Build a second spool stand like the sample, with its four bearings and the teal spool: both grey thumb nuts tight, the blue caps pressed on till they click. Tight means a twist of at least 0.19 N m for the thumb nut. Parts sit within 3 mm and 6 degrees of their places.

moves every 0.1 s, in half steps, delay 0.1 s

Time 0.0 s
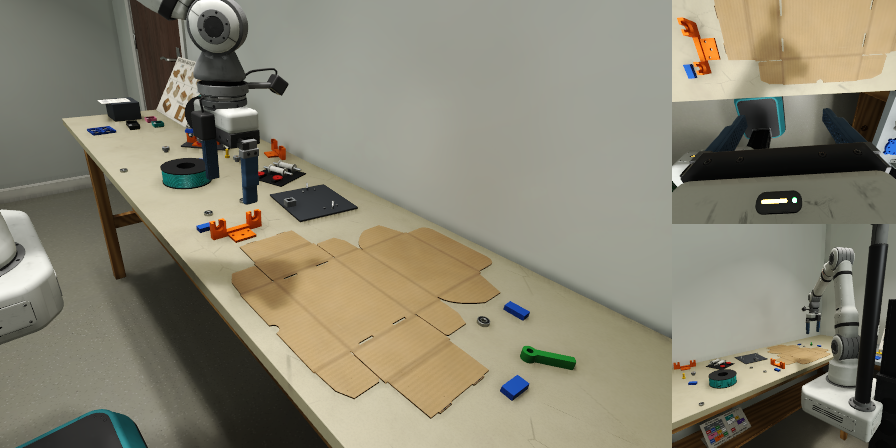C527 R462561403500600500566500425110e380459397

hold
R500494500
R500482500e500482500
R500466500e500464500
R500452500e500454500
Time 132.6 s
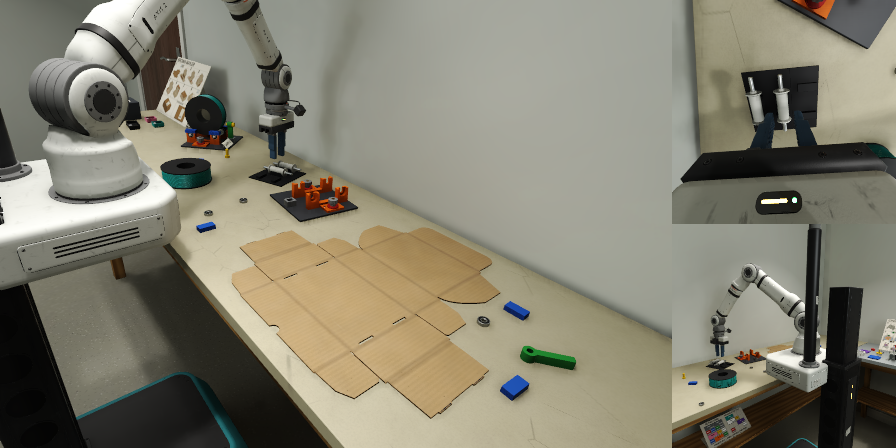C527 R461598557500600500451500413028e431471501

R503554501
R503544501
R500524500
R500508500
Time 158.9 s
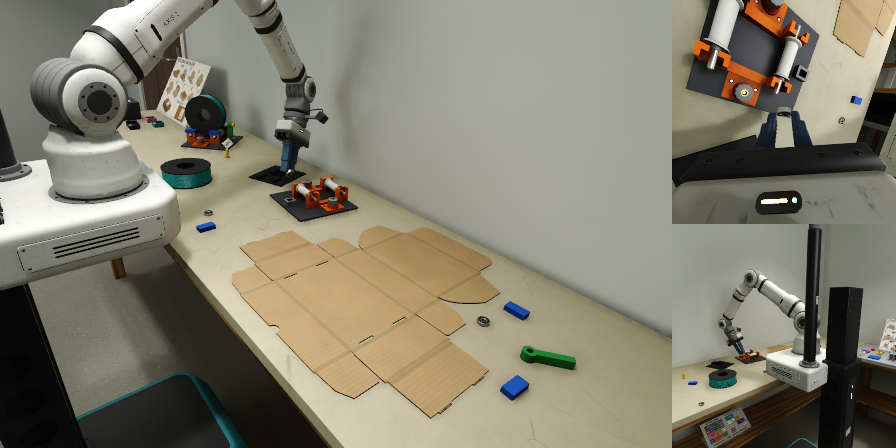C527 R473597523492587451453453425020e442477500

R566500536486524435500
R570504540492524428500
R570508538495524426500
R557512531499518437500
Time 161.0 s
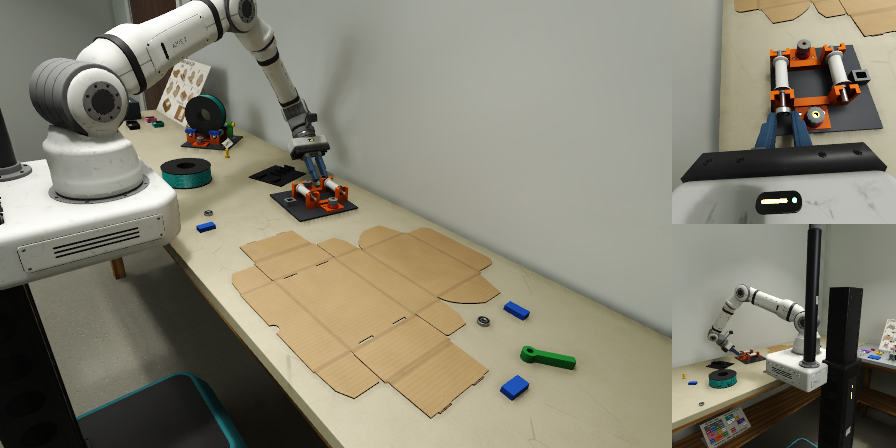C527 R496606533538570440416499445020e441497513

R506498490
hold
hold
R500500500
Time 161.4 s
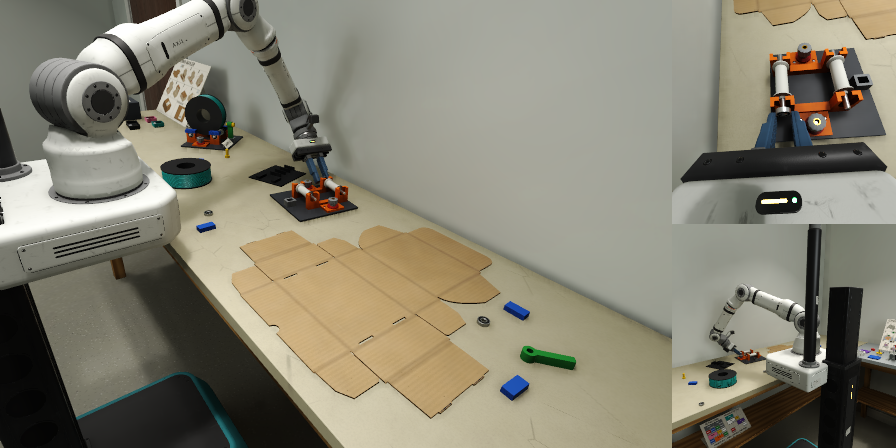C527 R497606531538570440416499445020e442496512

hold
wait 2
R500498500500496500500
R500496500500492500500
R500494500500492500500
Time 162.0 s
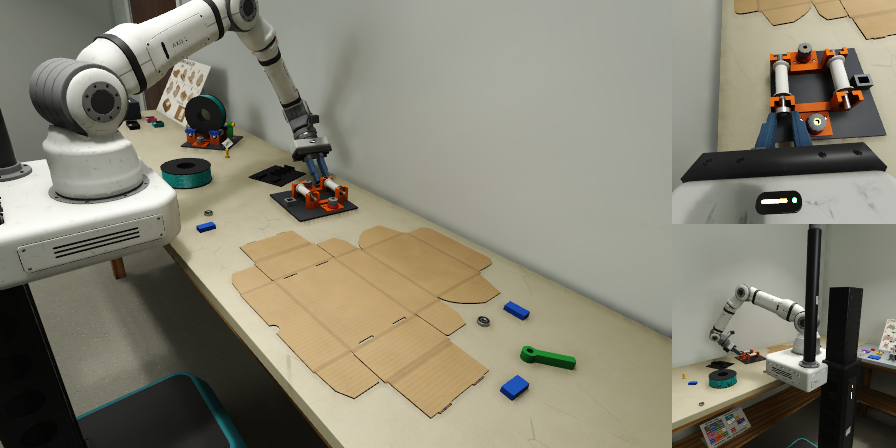C527 R497606531539570440417499445020e442496512

R502496499500494500500
R503498496
R503500496
R503498496
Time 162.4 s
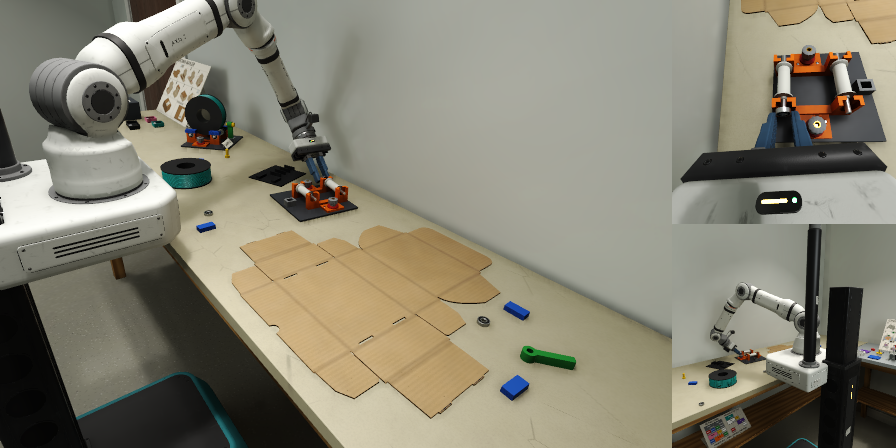C527 R497605531541570442419498441020e441495512

R500500500
hold
hold
hold
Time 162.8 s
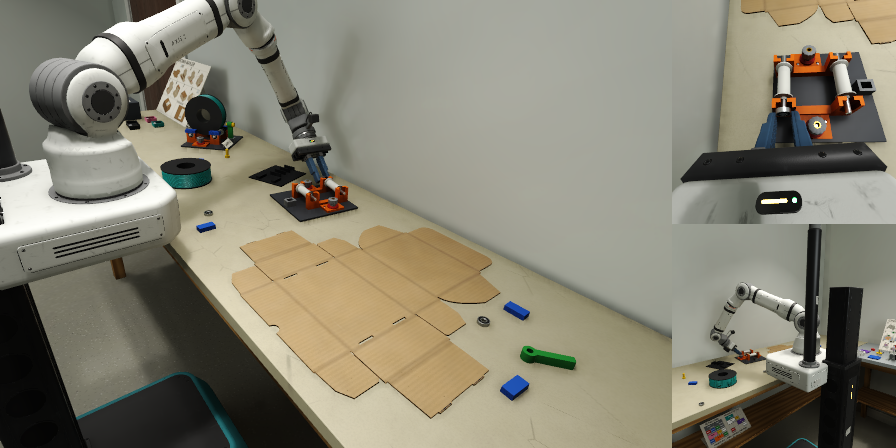C527 R497605531541570442419499441020e441495512

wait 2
R501498497
R500498496
R499498494
hold
R498500492
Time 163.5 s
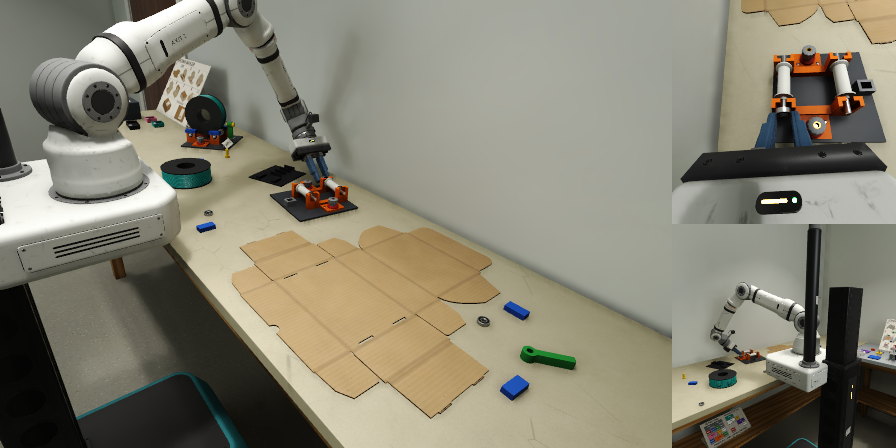C527 R497605531542570442420499441020e441494512

hold
R497502495500504500500
R500502496500506500500
R502502495498508501500
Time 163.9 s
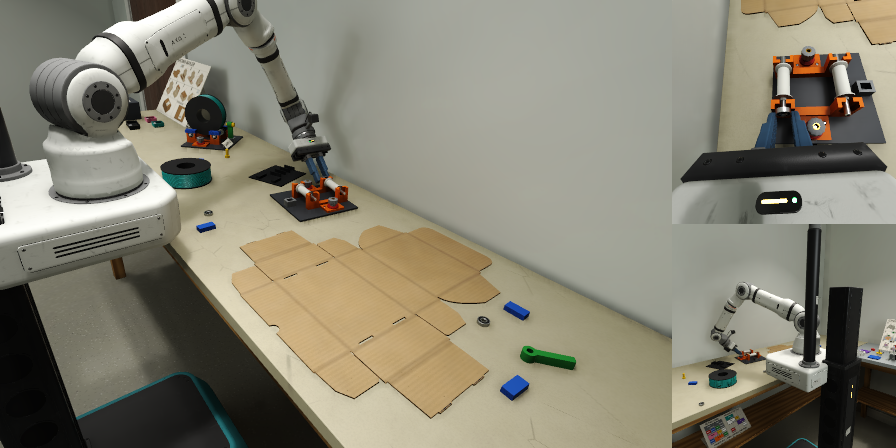C527 R497605530542570442419499441020e441494511

R503502496498508501500
hold
hold
hold
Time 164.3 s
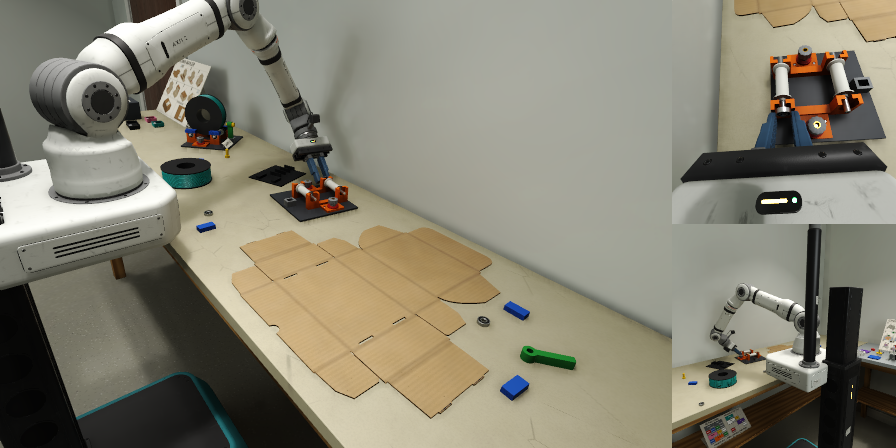C527 R497605530538570440416498445020e442496512

R501502497500500500510
R500502500
R497502506
R491500514
R490498512
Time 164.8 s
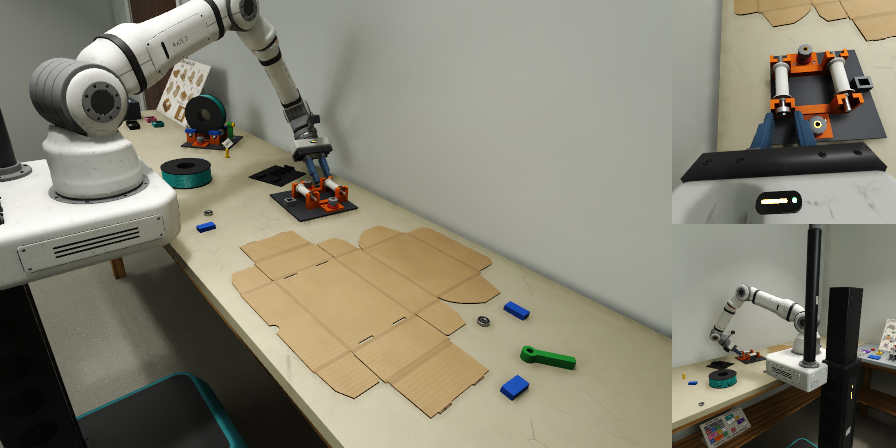C527 R497606530538570440416498445030e442496512

hold
R500500500
R500500500500500500482
R500500500
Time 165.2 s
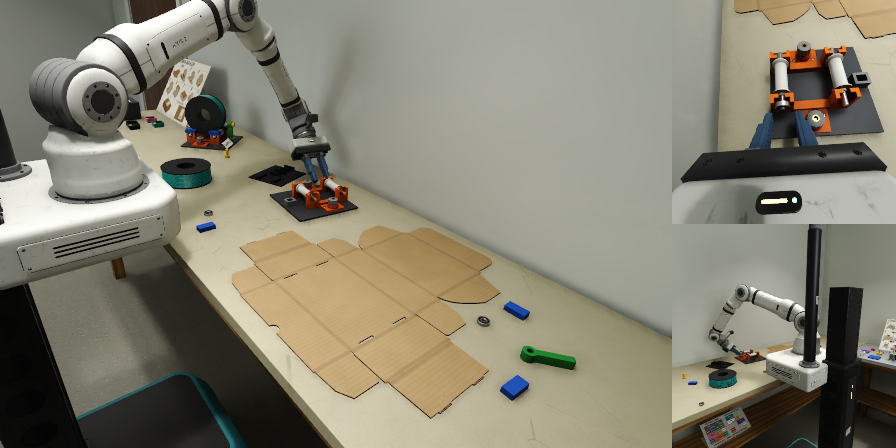C527 R496606532538570440416498445030e441497513

hold
hold
hold
hold
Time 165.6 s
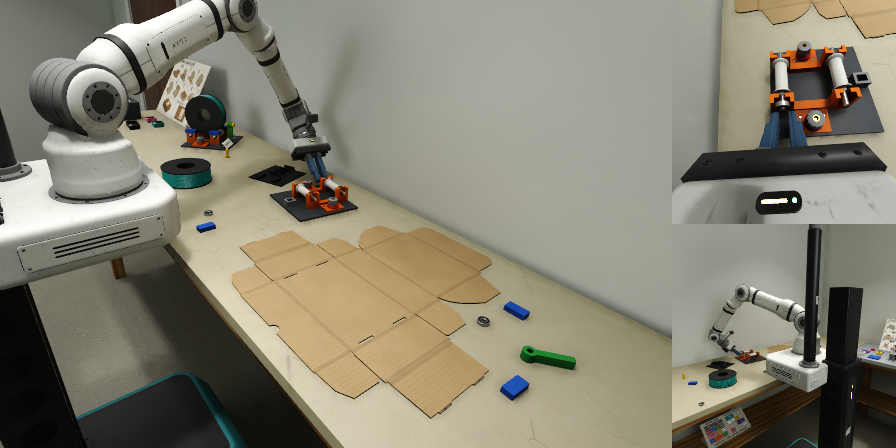C527 R496606532538570440416498445012e441497513

hold
R503500496
R503500494
R505498493
R505498493
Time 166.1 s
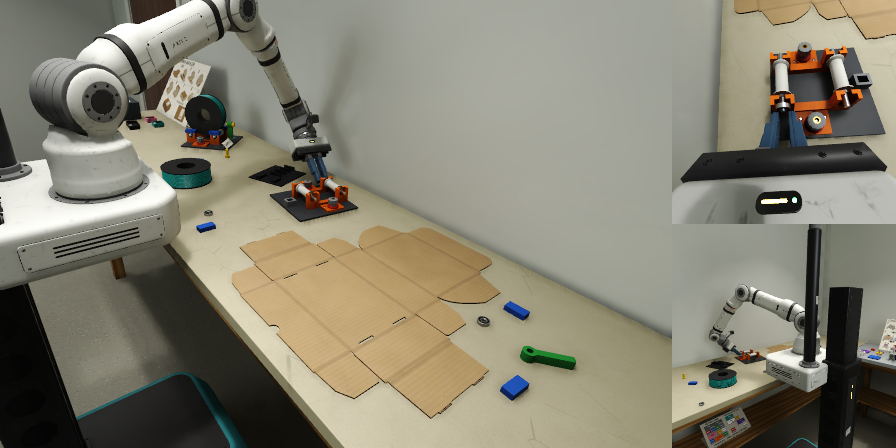C527 R497606531538570440416498445012e442497512

R504500491
R504500491
hold
hold
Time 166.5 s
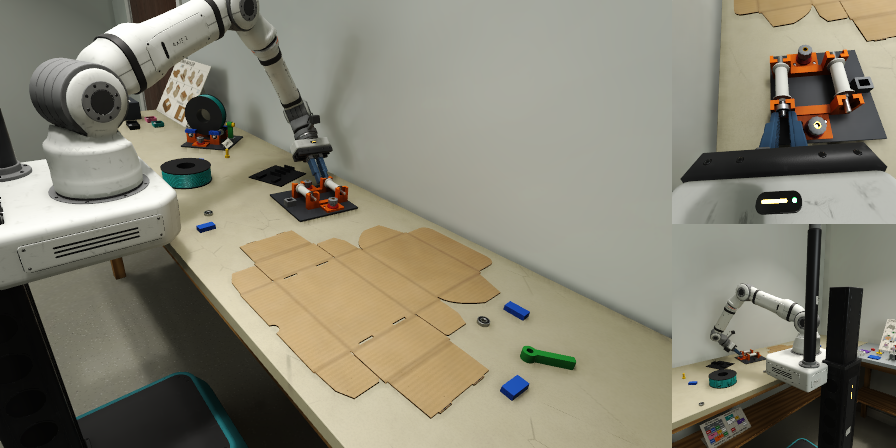C527 R497606530538570440416498445012e442496512

hold
R494492510
R484484522500500500522
R480470522499498503500
R477460508496494509500
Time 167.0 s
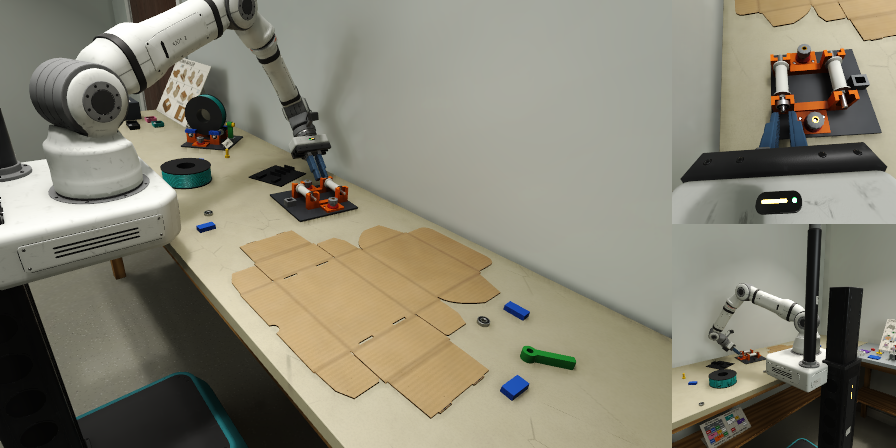C527 R495604533538570440417498445015e441496512

R465462484489484526500
R448474464480472544500
R432484452477462555500
R427488446476458562500
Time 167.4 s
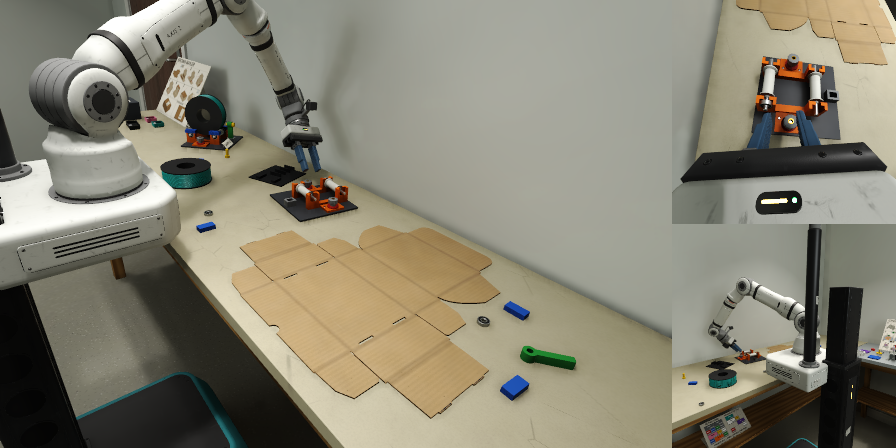C527 R487597529532572438428475435034e438488510

R423492443478456566500
R425494442481456567500
R427498446484458565500
R430500448487460561500
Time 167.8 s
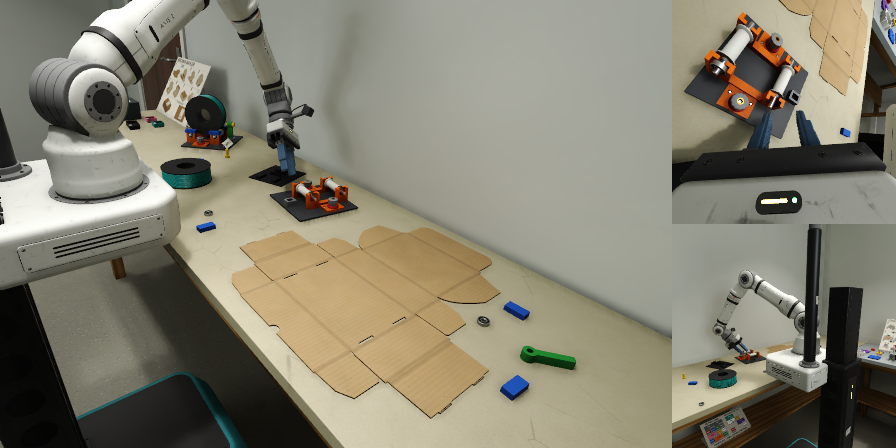C527 R472596517519574435471441425034e434479506

R437500454488464556500
R445500459492468549500
R446500461494468548500
R442500458496466552500
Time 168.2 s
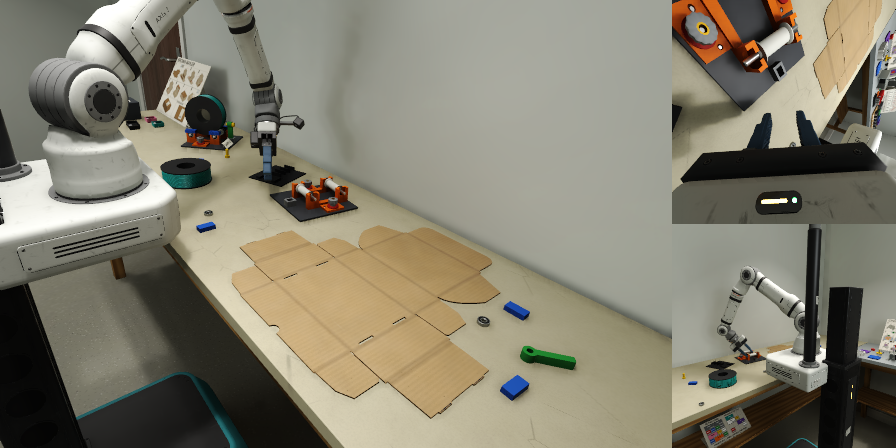C527 R459596508507574433515433427034e432474504

R435502453498464557500
R429504447499460564500
R426504444502456569500
R424506445505456570500
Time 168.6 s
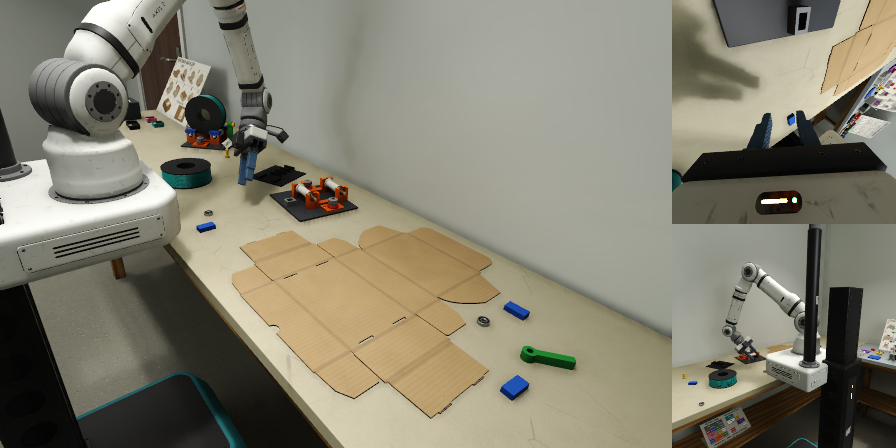C527 R445596498495574432559448439034e430470501

R427510446508458568500
R429514447511460564500
R441518456510466554500
R457520469507476539500
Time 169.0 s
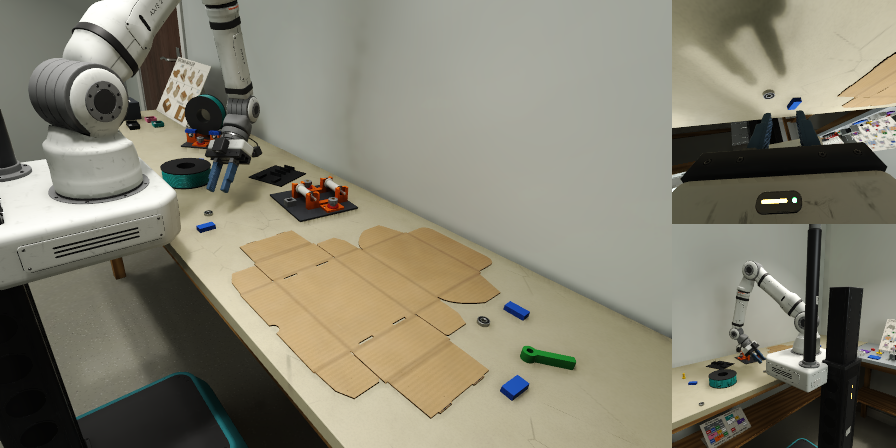C527 R430599487481572433591487460034e429468500

R478516484504488521500
hold
hold
R500498500500500500500
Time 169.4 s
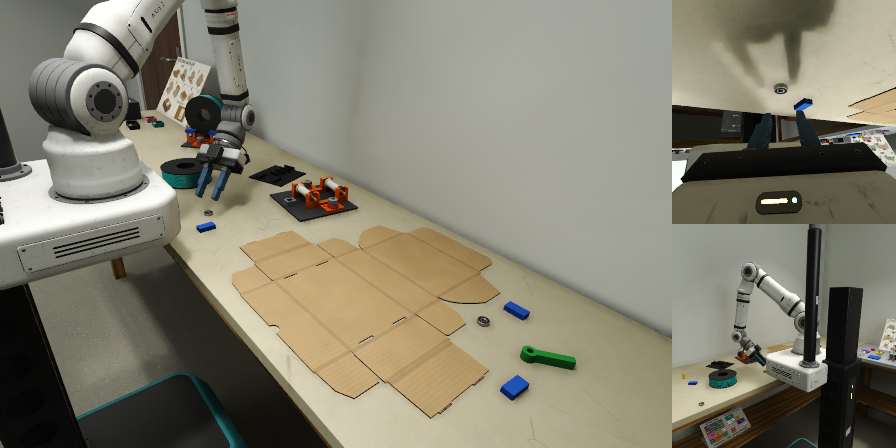C527 R426601484477571433595500467034e429470502

hold
hold
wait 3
R497520499
R496538497
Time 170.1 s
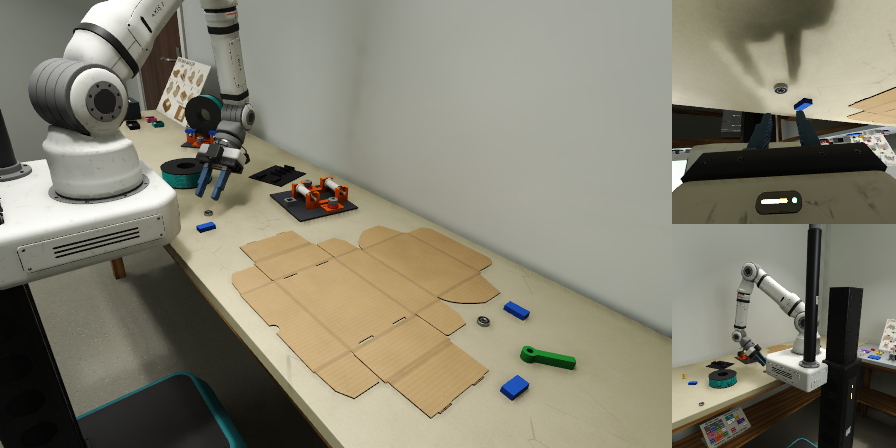C527 R426602484477571433595500467034e429471502

R496546497
R497538499
R498522501
hold
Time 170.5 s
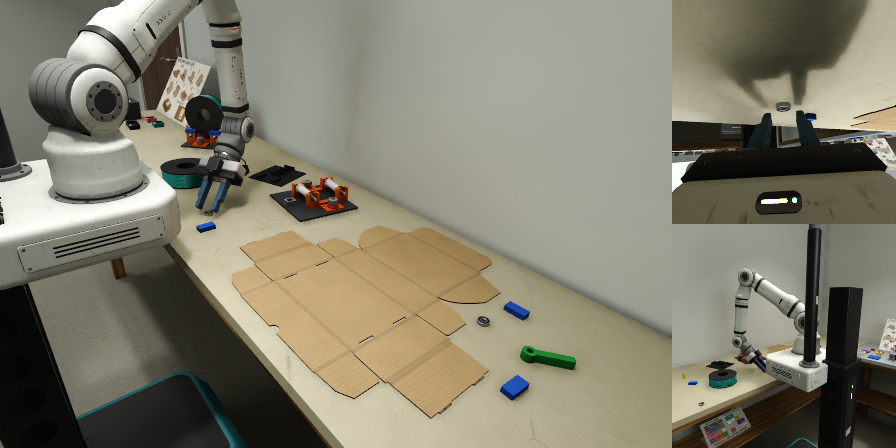C527 R426610483477570433595500467034e431476506

R500500500
hold
hold
R500504500
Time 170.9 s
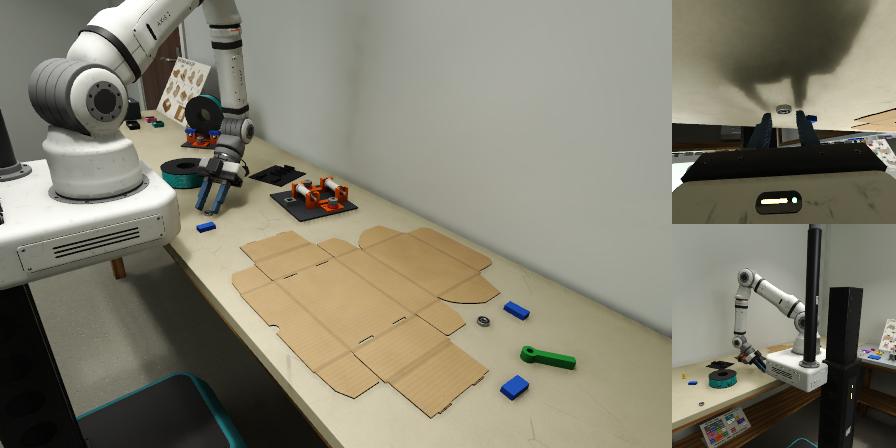C527 R426610483477571433595500467034e431477507

R500506500
R500508500
R500508500
R500508500
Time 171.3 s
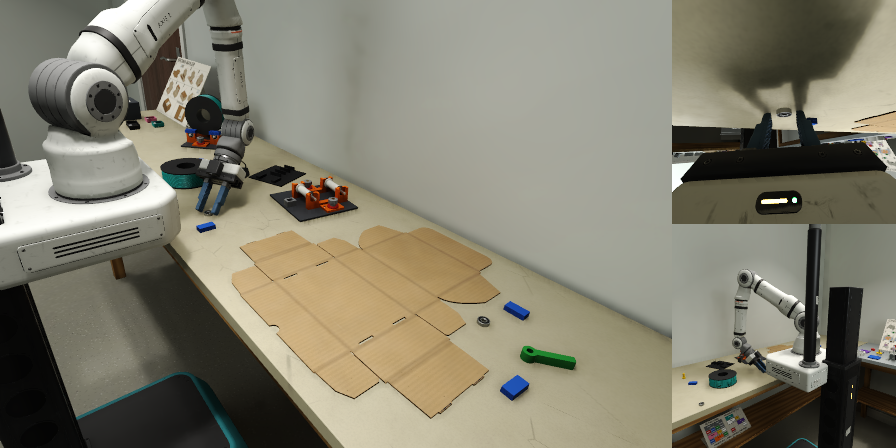C527 R426611484477571433595500467034e431479508

R500500500
hold
hold
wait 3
R500496500
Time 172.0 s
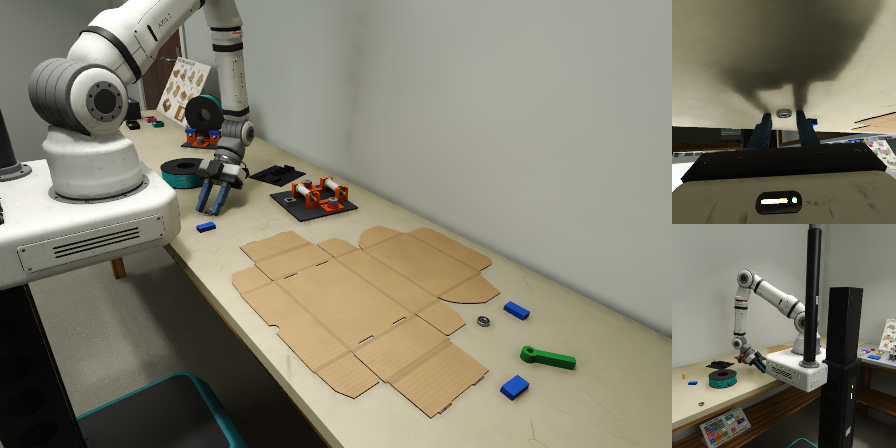C527 R426611484477571433595500467034e431479508

R500494500500500500465
hold
hold
hold
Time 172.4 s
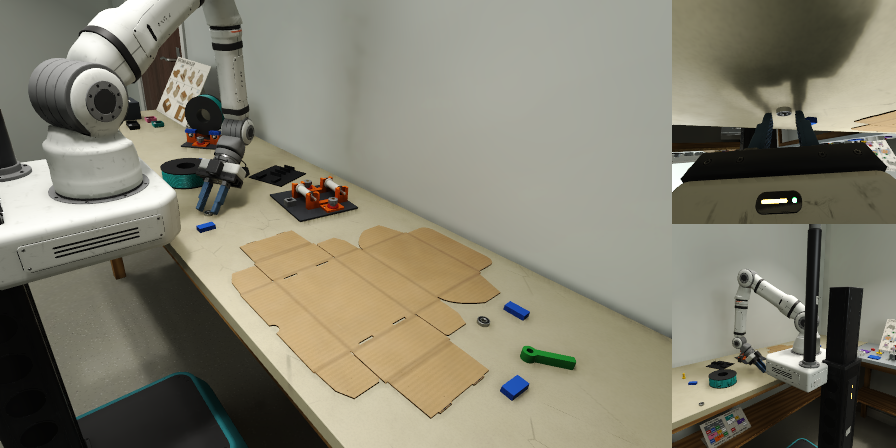C527 R426611484477571433595500467027e431478507

hold
hold
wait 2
R499478498
R503458501499502498500
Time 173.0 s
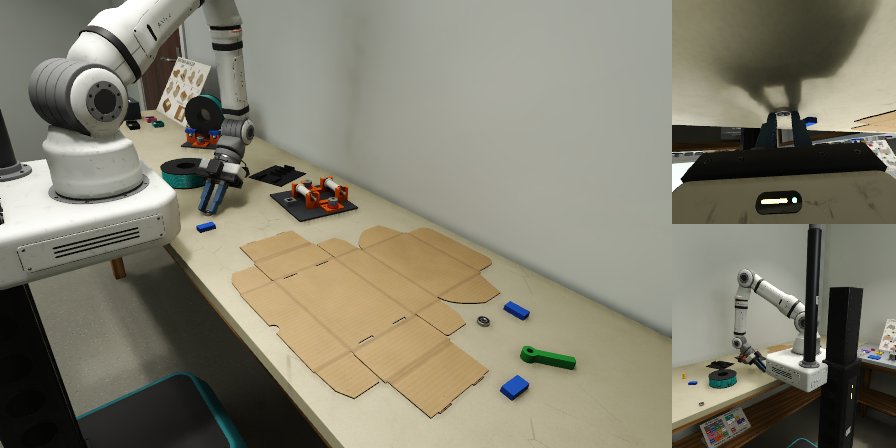C527 R426611484477571433595500467020e431478507

R512454510497510486500
R525462518493518470500
R539472532490530451500
R550478539491538439500
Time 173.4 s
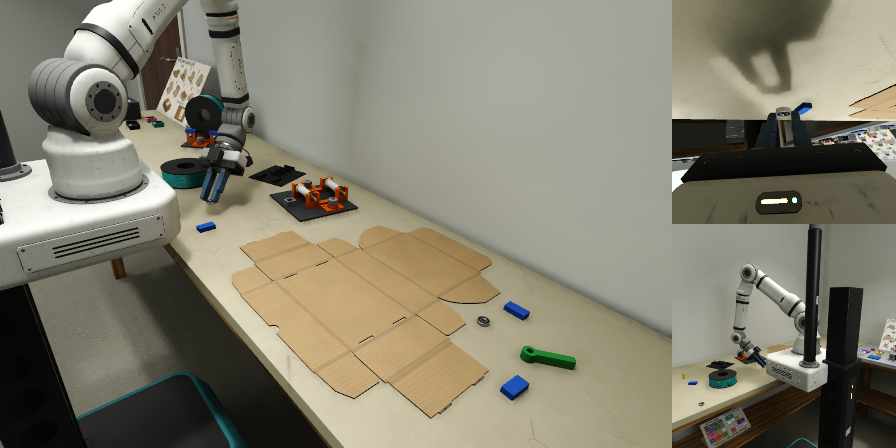C527 R428603485480572433592490461020e429471503

R553484542493542434500
R554486544494544433500
R551490541495544435500
R549492538498540440500
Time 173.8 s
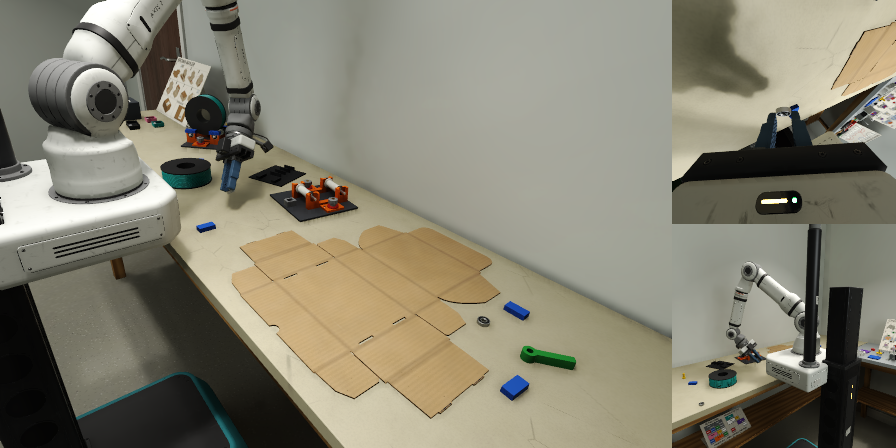C527 R439599494493574433563451440020e428469502

R543494534501534445500
R538494530504532451500
R535496529505530454500
R537496528506530456500
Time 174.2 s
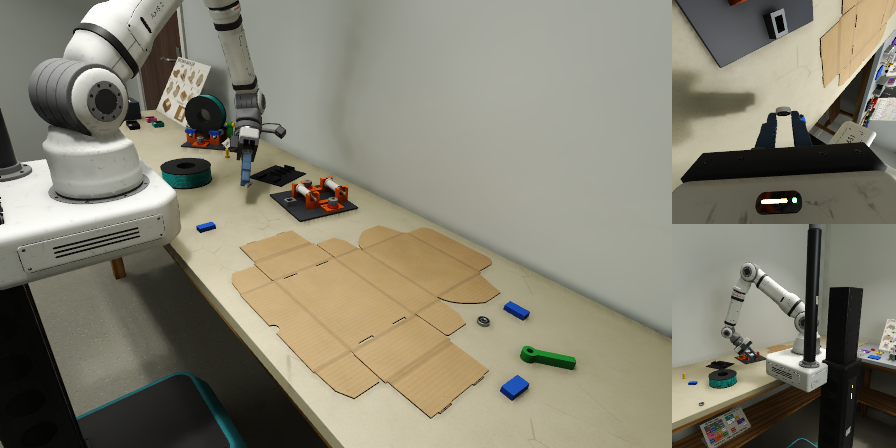C527 R448597501505574433522434428020e427470503

R535496529506530456500
R535496529508530455500
R542498532510534450500
R548500536513538443500
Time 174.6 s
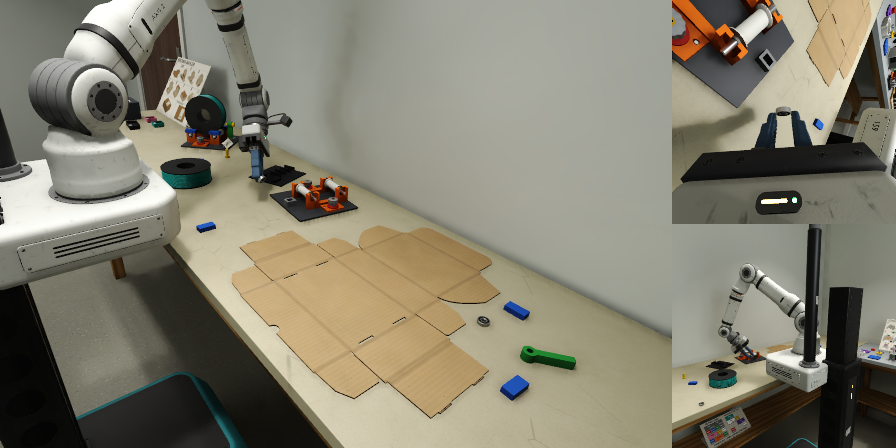C527 R455597507514575435485437424020e428472504

R552500538516542440500
R552502543520542438500
R553504542523542436500
R551508541524540438500
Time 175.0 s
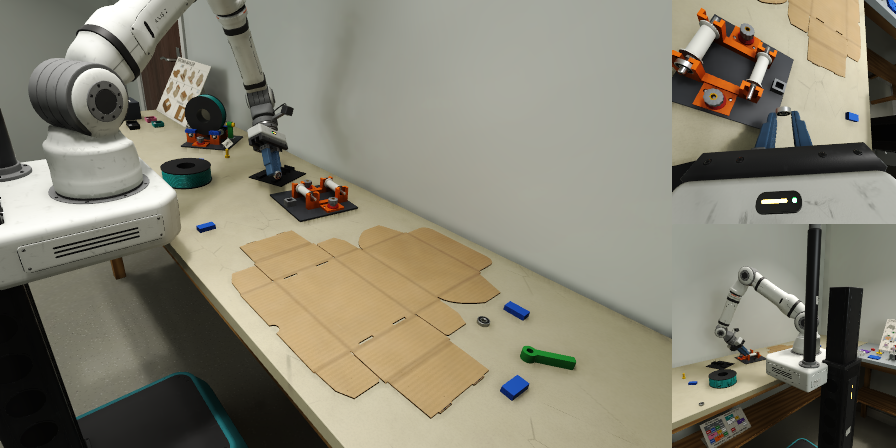C527 R467597516528573438437465431020e429477507

R543512534523534450500
R531516525519524463500
R518510513509514479500
hold
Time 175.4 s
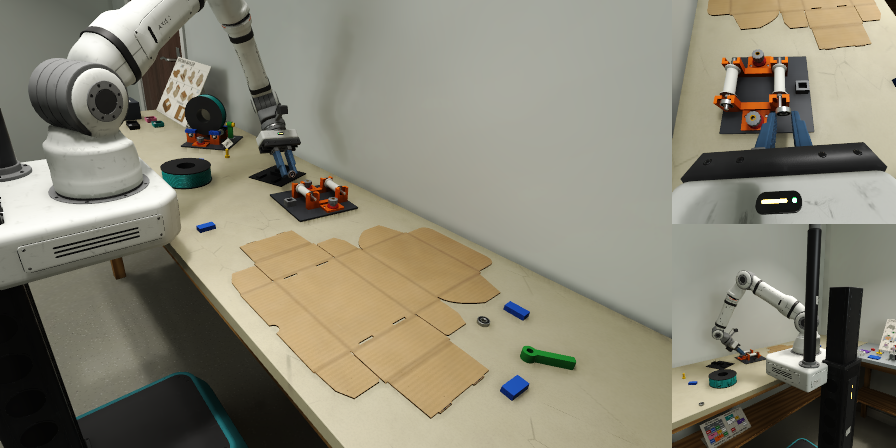C527 R475599522537571441418496444020e430481509

R500500500502500499500
hold
hold
hold
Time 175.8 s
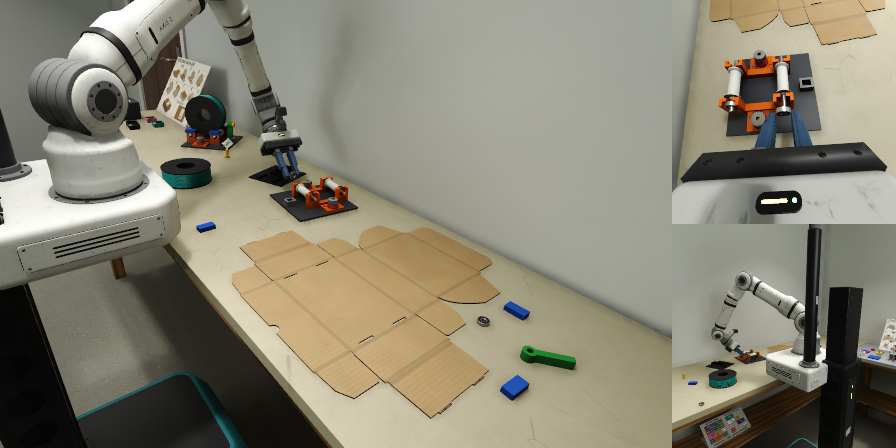C527 R475600523539571441416500445020e430481510

hold
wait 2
R502516499497500499500
R503530496
R503532494
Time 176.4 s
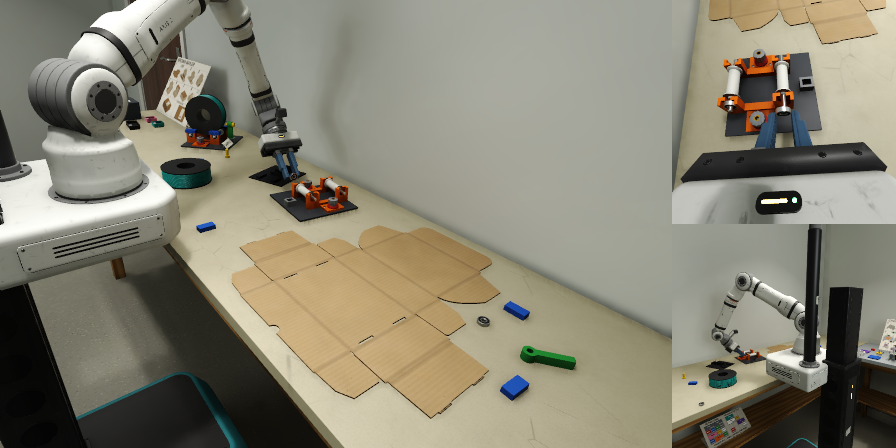C527 R476602522539570440416500445020e431482510

R506520490
R505510488
R505504488
R506500490
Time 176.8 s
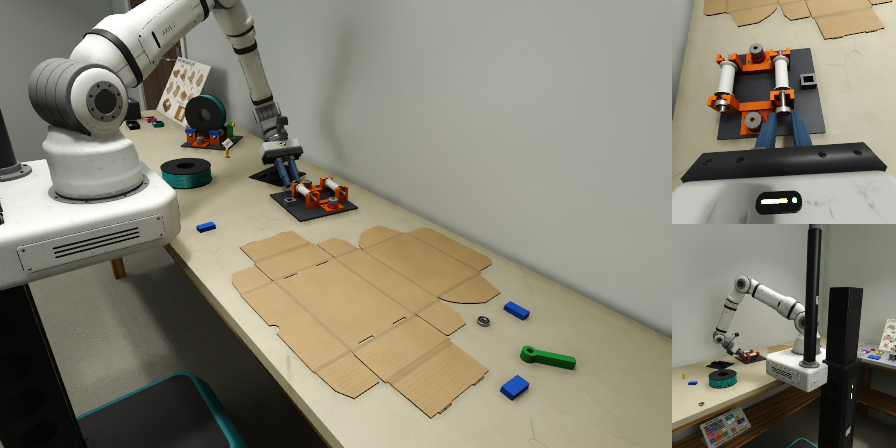C527 R477606521539570440416500445020e432486512

R506498490
R505498493
hold
hold
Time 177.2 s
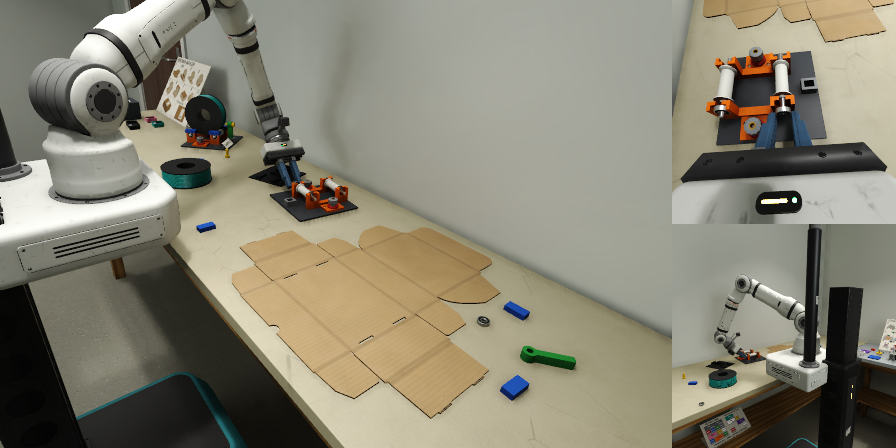C527 R478606519539570440416500445020e433485511

hold
R500498500499498498500
R500498500499494498500
R500496500500492500500
R500496500500492500500
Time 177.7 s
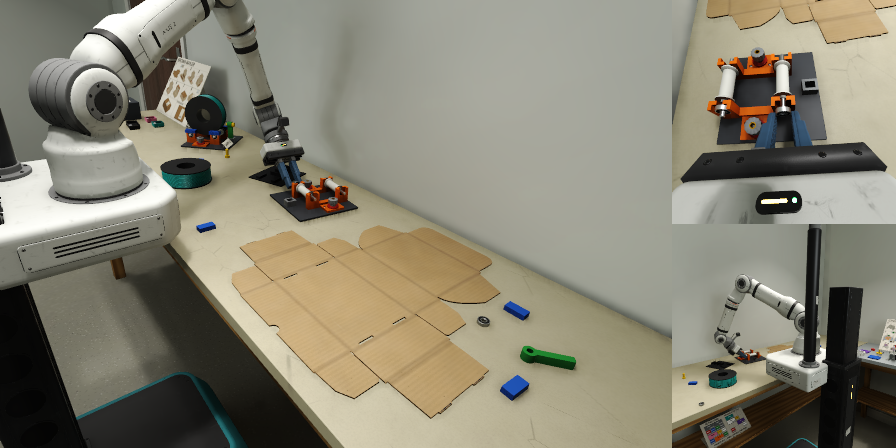C527 R478606519541570441418500443020e433485511

R501496497
R503498496
R504500495
R504500495
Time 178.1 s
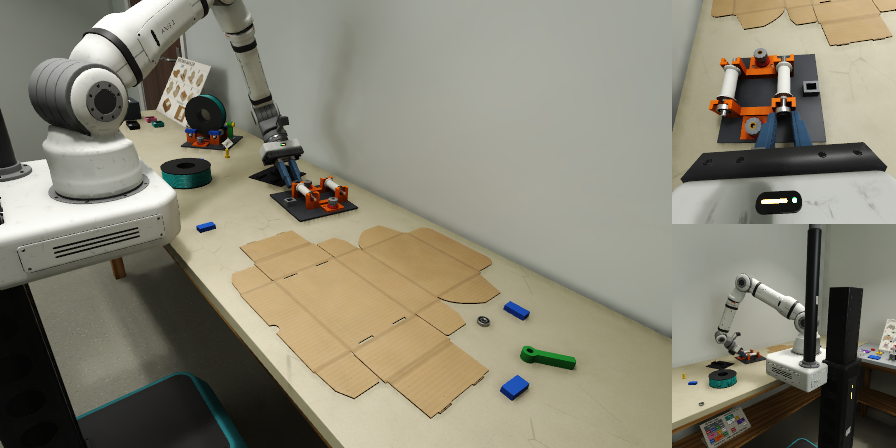C527 R478605519542570442419500441020e432484510

R500500500
hold
hold
hold
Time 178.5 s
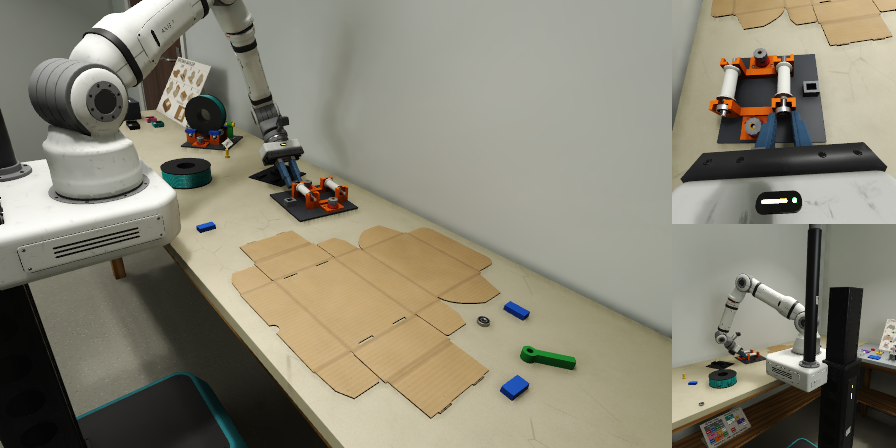C527 R478605519542570442419500441020e432484511

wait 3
R501500497
R500500496
R499498494
R497498495
R499500494
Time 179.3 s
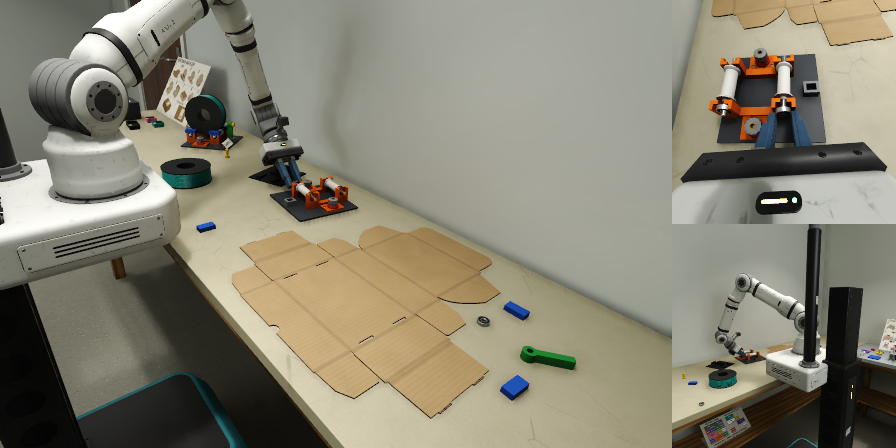C527 R478605519542570443420500441020e432483510

R500502496500504500500
R501502497500506500500
R501502497500508500500
R504502498500508500500
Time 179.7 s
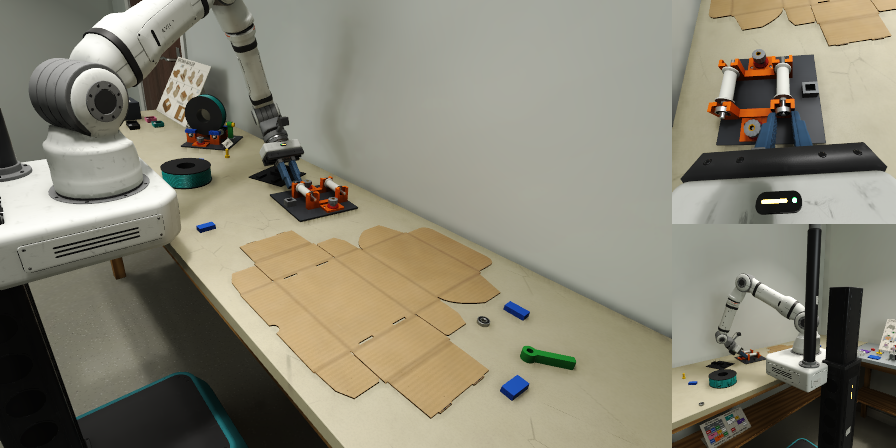C527 R478605518541570442418500442020e433484510

hold
hold
hold
R500500500500500500500
hold
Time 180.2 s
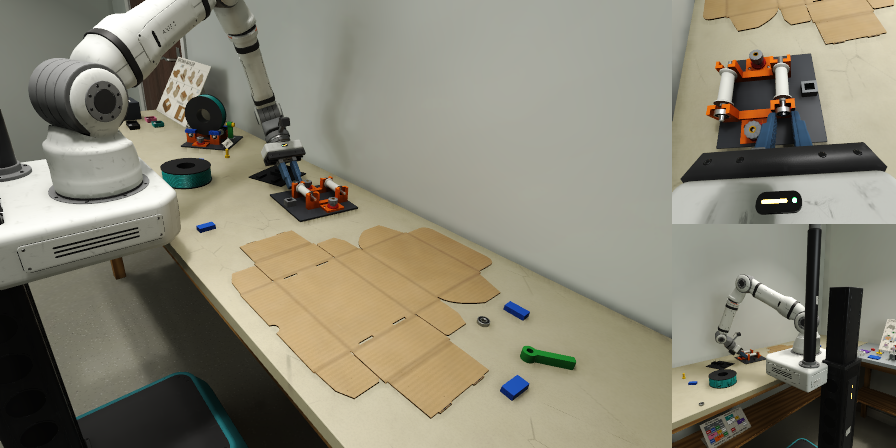C527 R478606518539570440416500445020e434485510

hold
hold
R500498500500500500510
R500500500
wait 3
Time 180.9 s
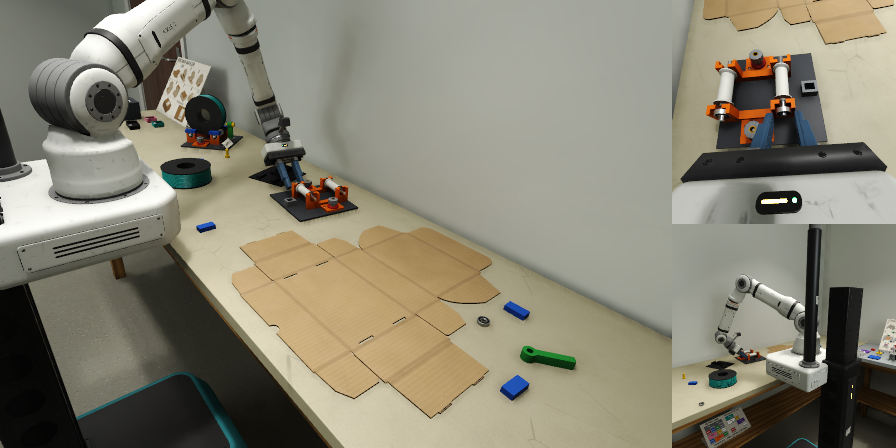C527 R478606518539570440416500445030e434485510

hold
R499500503
R494500510
R490500514
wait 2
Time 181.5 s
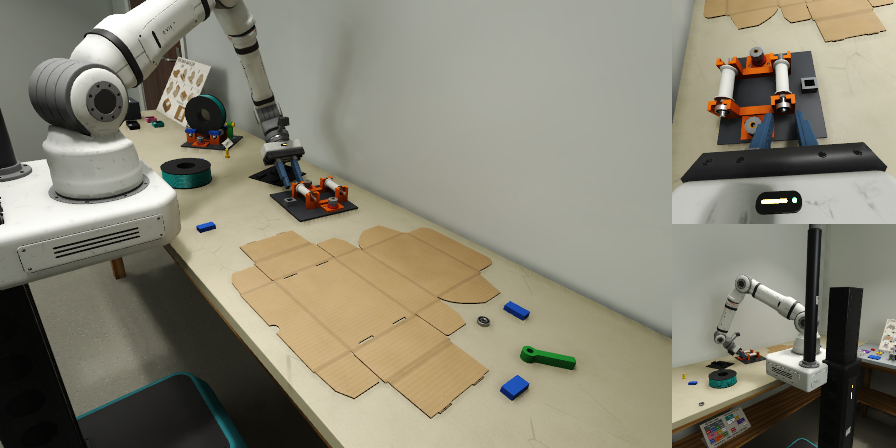C527 R477606520539570440416500445030e433485511

R499500498500500500482
hold
hold
hold
